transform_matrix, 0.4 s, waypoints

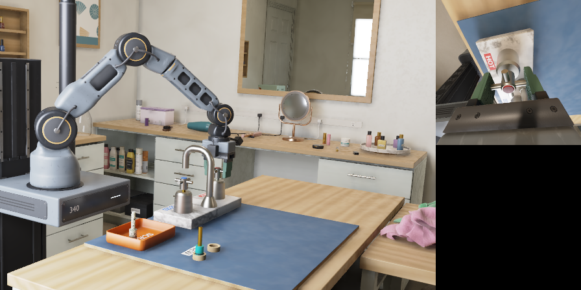R 386 378 126, 1 0 -100, 100 -1 1, 55. Base. Camera 1170 -1075 470, -47 87 -15, 87 48 5
matrix: 0.009 1.000 0.009 0.386 1.000 -0.009 0.002 0.378 0.002 0.009 -1.000 0.126; gripper: 0.055
base: 0.000 0.000 0.000

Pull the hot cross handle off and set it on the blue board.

matrix: 0.009 1.000 0.001 0.385 1.000 -0.009 0.000 0.378 0.000 0.001 -1.000 0.140; gripper: 0.046
